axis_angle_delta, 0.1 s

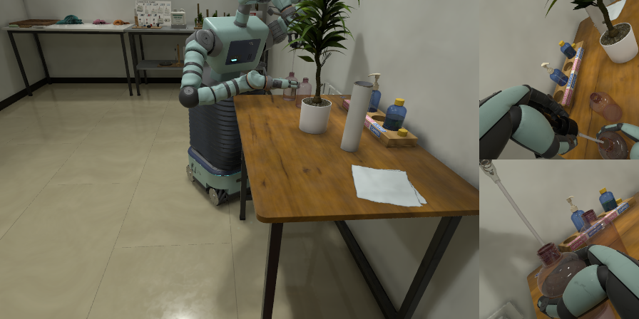R 475 65 802, -15 97 -21, 99 16 2, 35, tips 16 18 103, 18 67 104, 4 64 105. L 479 47 975, 0 0 -100, -94 -33 0, 22, tips 13 -23 104, 20 -56 105, 6 -57 105. Base. Camera 1457 -945 1180, -70 51 -49, 58 82 2

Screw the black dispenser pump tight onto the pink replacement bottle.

right position: 0.1 0.0 -0.6; rotation: -0.13 0.96 -0.24 0.9; gripper: 2.0; thumb: 0.2 4.1 -2.0; index: -0.1 -2.7 -0.5; middle: 0.0 -1.5 -0.5
left position: 0.0 0.0 -2.7; rotation: 0.40 0.91 0.05 0.1; gripper: 0.7; thumb: 0.1 -1.4 -0.4; index: -0.1 0.8 -0.2; middle: 0.0 0.5 -0.2
base: 0.0 0.0 0.0
